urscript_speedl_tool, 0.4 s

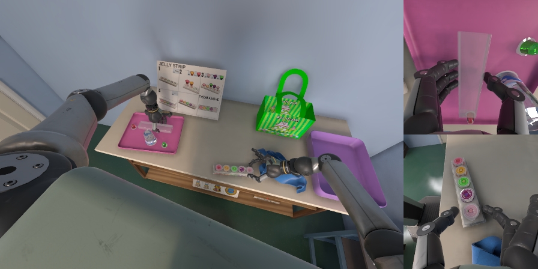R 247 749 304, -73 65 20, 28 1 96, 46, tips 0 -32 145, 23 103 129, 0 31 146, -23 102 129. L -253 754 578, 1 100 0, -18 0 -98, 45, tips 0 32 144, 23 -30 146, 0 -30 146, -23 -30 146. Base. Head 22 55. Camera 789, 0 82 57, 100 0 0

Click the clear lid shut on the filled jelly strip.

speedl(in_tool([0.080, 0.000, -0.071, 0.00, 0.00, 0.00]), a=5) # right
rq_move(162) # right
set_thumb([0.000, 0.000, 0.000]) # right
set_index([0.000, 0.000, 0.000]) # right
set_middle([0.000, 0.000, 0.000]) # right
set_ring([0.000, 0.000, 0.000]) # right
speedl(in_tool([0.000, 0.001, -0.089, 0.00, 0.00, 0.00]), a=5) # left
rq_move(195) # left
set_thumb([0.000, -0.003, -0.001]) # left
set_index([0.000, 0.000, 0.000]) # left
set_middle([0.000, 0.004, -0.001]) # left
set_ring([0.000, 0.000, 0.000]) # left
set_base([0.000, 0.000, 0.000])
set_head([0.00, 0.00])
